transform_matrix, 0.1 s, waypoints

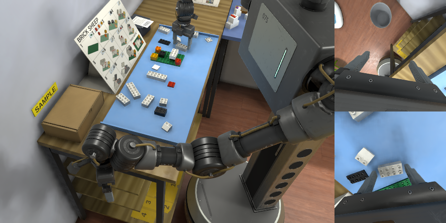R 222 -629 37, 0 0 -100, -73 68 0, 77. L 638 162 112, 0 0 -100, 0 -100 0, 110. Base. Camera 562 614 927, -14 -65 -75, -98 18 3
right matrix: -0.684 -0.729 0.003 0.222 -0.729 0.684 -0.001 -0.629 -0.001 -0.003 -1.000 0.037; gripper: 0.077
left matrix: 1.000 0.001 0.000 0.638 0.001 -1.000 0.001 0.162 0.000 -0.001 -1.000 0.112; gripper: 0.110
base: 0.000 0.000 0.000

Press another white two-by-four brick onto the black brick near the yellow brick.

right matrix: -0.679 -0.734 0.002 0.223 -0.734 0.679 0.004 -0.629 -0.004 0.001 -1.000 0.029
left matrix: 1.000 0.001 0.000 0.638 0.001 -1.000 0.001 0.163 0.000 -0.001 -1.000 0.112
